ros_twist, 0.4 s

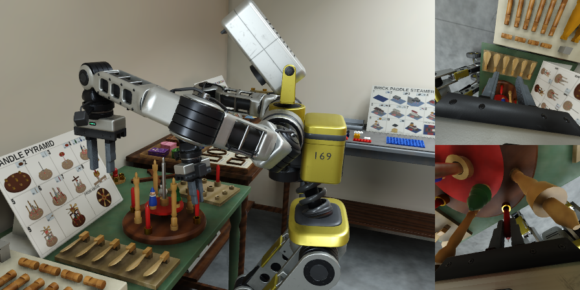R 293 39 108, -18 10 -98, -50 -87 0, 13. L 445 341 309, 0 0 -100, 98 -18 0, 36. Base. Camera -2 1178 642, 19 -94 -29, -98 -21 2

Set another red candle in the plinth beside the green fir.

right_twist: {linear: {x: 0.000, y: -0.001, z: -0.032}, angular: {x: 0.00, y: 0.00, z: 0.00}}
right_gripper: {position: 0.000}
left_twist: {linear: {x: 0.000, y: 0.000, z: 0.000}, angular: {x: 0.00, y: 0.00, z: 0.00}}
left_gripper: {position: 0.036}
cmd_vel: {linear: {x: 0.000, y: 0.000}, angular: {z: 0.000}}
